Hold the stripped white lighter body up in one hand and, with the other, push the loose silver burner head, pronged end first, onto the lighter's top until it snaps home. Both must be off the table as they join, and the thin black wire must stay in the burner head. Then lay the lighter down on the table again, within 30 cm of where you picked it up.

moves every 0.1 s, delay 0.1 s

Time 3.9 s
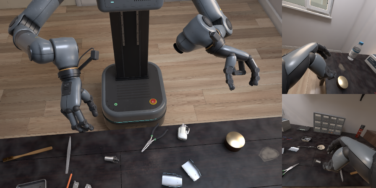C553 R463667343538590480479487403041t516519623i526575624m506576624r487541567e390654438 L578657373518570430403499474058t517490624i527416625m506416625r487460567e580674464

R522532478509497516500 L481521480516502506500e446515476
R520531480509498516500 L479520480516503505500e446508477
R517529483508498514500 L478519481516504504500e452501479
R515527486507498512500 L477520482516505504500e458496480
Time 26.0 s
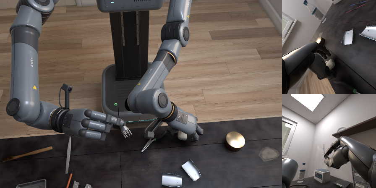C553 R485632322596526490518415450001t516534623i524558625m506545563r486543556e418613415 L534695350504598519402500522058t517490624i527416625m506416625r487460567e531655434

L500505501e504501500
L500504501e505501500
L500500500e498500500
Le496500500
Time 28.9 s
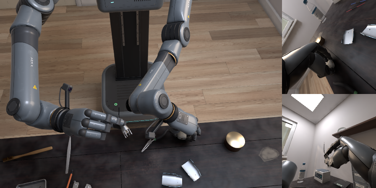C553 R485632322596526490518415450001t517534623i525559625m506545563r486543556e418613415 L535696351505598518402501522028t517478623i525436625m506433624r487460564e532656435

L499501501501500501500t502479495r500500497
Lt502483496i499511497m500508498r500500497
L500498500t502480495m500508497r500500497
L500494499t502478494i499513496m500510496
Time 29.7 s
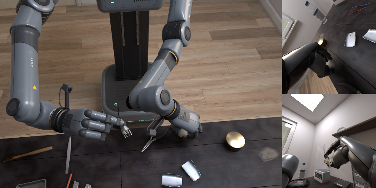C553 R485632322596526490518415450001t517534623i525559625m506545563r486543556e418613415 L537688350504598519402500522028t517479624i525436625m506434624r487459557e533653433

L510477495
L505487497
hold
L500500500
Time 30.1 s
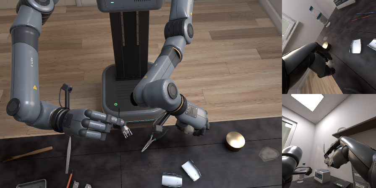C553 R485632322596526490518415450001t517534623i525559625m506545563r486543556e418613415 L539682348504598519402500522028t517479624i525436625m506434624r487458557e534650431

hold
R501496501500500498500 L499500499499500501500
R506488502501499494500 L495499497496500504500
R510480504502498490500 L491497494494500507500
R513472506503498486500 L488495492492499510500
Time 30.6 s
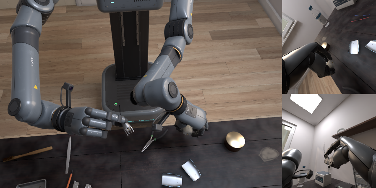C553 R488627323598518492511415449001t517534623i525559625m506545563r486543556e418613415 L537682346498599514403495522028t517479624i525436625m506434624r487458557e534651432

R513466506504498482500 L486492490490499512500
R513464507505497481500 L486489489489499512500
R512465508505497482500t502508497i499491497 L487486489490498512500
R510465509505498483500i499492497 L488483488490498513500
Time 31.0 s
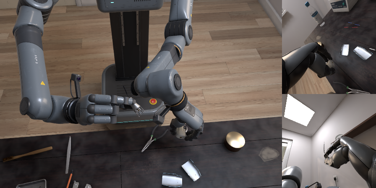C553 R493611326600492496491419443001t517534623i525559625m506545563r486543556e417613416 L530677341480598499404481521028t517479624i525436625m506434624r487458557e534652432

R508466509506498483500 L488479488490498513500
R506466509506498482500 L489477488490498513500
R505467509506498482500 L490475488490497513500
R505468509507497483500 L492472488490497513500
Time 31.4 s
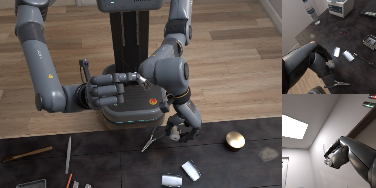C553 R496595330594466497472429435001t517534623i525558625m506545563r486543556e415612416 L525667335461591483409465522028t517479624i525436625m506434624r487458557e533650432

R504469509508497483500 L493469488490497514500
R502470509508498483500 L493468489490497514500
R501471508508498484500e497500501 L494466489490497514500
R501473508509497484500e499499500 L495464489490497514500
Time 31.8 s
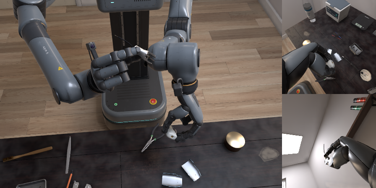C553 R497581334583444495459447426001t516534623i525558625m506545563r486543556e413612417 L521652329444577468417450524028t517479624i525436625m506434624r487458557e532647430

R502475508509497484500e500501500 L497463490491496514500e509490495
R501477508509497484500e501503500 L499461490491496514500e518491495
R501479507510497484500 L501460491491496515500t502480496i499510497m500508497r500499500e522490494
R502480507511497485500 L501459492491497515500t502482496m500507497e523490496
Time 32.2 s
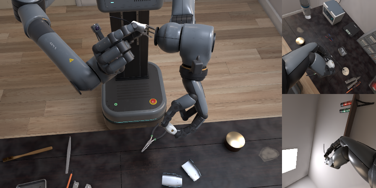C553 R496570337567427489453469417001t516534623i525558625m506545563r486543556e413613417 L520635324432558455428436528028t517479624i525436625m506434624r487458557e538643428

R502483507511496486500 L502458494491497515500t502480495i499511497m500508497e524490497
R502486506511496486500 L504458495491496516500t502477494i499512496m500509496e524490498
R502488505512497486500 L505459495491496516500t503476494i499513496m500510496e516492499
R504489505512496486500 L506459496491497516500e507493499
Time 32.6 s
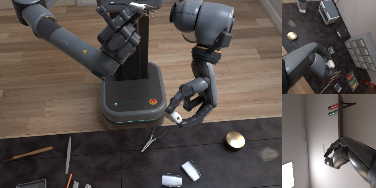C553 R496563339552417478454495412001t516534623i525558625m506545563r486543556e414615416 L521616321424534445443425533027t517479624i525436625m506434624r486457557e547638427

R505492505512496487500 L507460498491497516500t502482496i499510497m500507498e504494498
R505495505513496488500 L508460499492496516500t502483496i499509497m500506498e501495499
R507498505514495488500 L509462501492496516500
R509500505514494489500 L510464503492497516500t502482496i499510497m500507497
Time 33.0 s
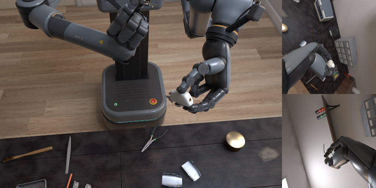C553 R498561340537414464462521410001t516534623i525558625m506545563r486543556e418617415 L524597321422507438460418541028t517479624i525436625m506434624r486457557e548636426

R510502505514494490500 L511467504492497517500
R512505505514494490500 L512469506492497517500t502483496i499509497
R513507505514494490500 L513472508492497516500e508508503
R515509505514494491500 L514474510491497516500e511513505
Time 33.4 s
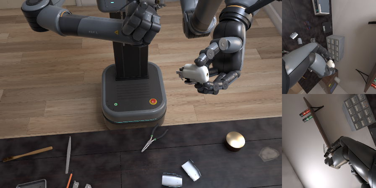C553 R503563342529419449476545414001t516534623i525558625m506545563r486543556e422619414 L529582323426480435479416549028t517479624i525436625m506434624r486457557e549637427

R516511506515494492500 L515478513492497517500t502482496i499510497m500507498
R518514507515493493500 L515482515492497517500t501483496i499509498m500506498e503518506
R517515507514493494500 L514486516492498516500e507519507
R515514506512493495500 L512491515493498514500e504519507
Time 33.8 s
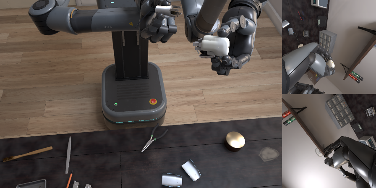C553 R511570344526429435490565424001t516534623i525558625m506545563r486543556e427622414 L536573329437455436498419559028t517479624i525436625m506433624r486457557e551645430

R515512504510494496500 L509495513495499511500m500507498e499516506
R514507501507496497500 L502497511496499507500i499510497e499513505
R512503500504498499500 L498498508497499504500e501509504
L498499504499500502500
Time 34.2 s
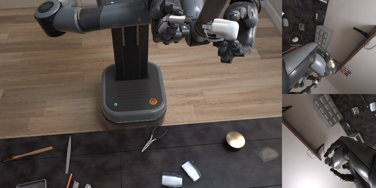C553 R517574344528435429498573432001t516534623i525558625m506545563r486543556e431622414 L539571334445444438506423564028t517479624i525436625m506433624r486457557e551651432

hold
hold
L499500500
hold
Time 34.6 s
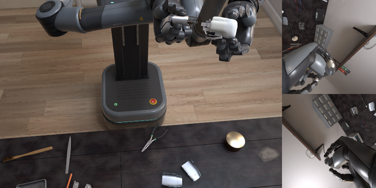C553 R517574344528435429498573432001t516534623i525558625m506545563r486543556e431622414 L538571334445444438507423564028t517479624i525436625m506433624r486457557e551651432

R500499500501499501500
R499498498502495504500
R498496496502492507500
R497496495502492508500
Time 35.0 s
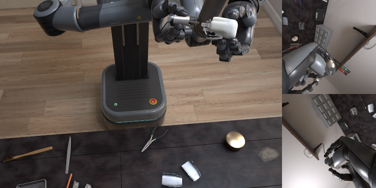C553 R517573343536439430498575434001t516534623i525558625m506545563r486543556e428621414 L538571334445444438507423564028t517479624i525436625m506433624r486457557e551651432

R498496495502492507500
R499497496502493506500
R499497497502495505500
R500498498501497503500
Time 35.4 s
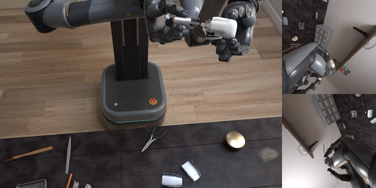C553 R517572342549444433498576435001t516534623i525558625m506545563r486543556e423618414 L538571334445444438507423564028t517479624i525436625m506433624r486457557e551651432

hold
R500500500500499501500
hold
hold
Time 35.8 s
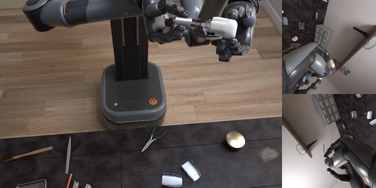C553 R517572341551445433498576436001t516534623i525558625m506545563r486543556e422618414 L538571334445444438507423564028t517479624i525436625m506433624r486457557e551651432

hold
R500499500501501500500
R501499500502501500500
R502499500
R502499500
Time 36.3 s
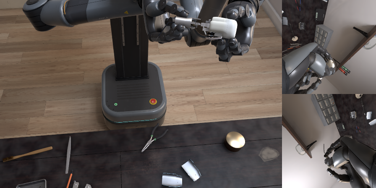C553 R517572341550447432497578437001t516534623i525558625m506545563r486543556e423617414 L538571334445444438507423564028t517479624i525436625m506433624r486457557e551651432

hold
R501500500
R501500501
hold
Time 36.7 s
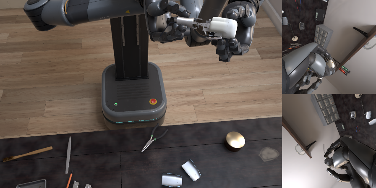C553 R518572341550447432497578437001t516534623i525558625m506545563r486543556e424617414 L538571334445444438507423564028t517479624i525436625m506433624r486457557e551651432

R501500501500501499500
R502501502499504497500
R503502502499506496500
R505502502499507495500
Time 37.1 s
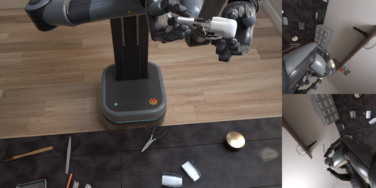C553 R518572342546445430497577437001t517534623i525558625m506545563r486543556e426618414 L538571334445444438507423564028t517479624i525436625m506433624r486457557e551651432

R505501502499507494500
R504501502498507495500t502509498i499491497 Lt503482496m500508497
R503501501498505496500t502511497i499489496 Lt503480496i499511497m500509497
R502500500499503497500t502513496i499487495 Lt502478494i499512496
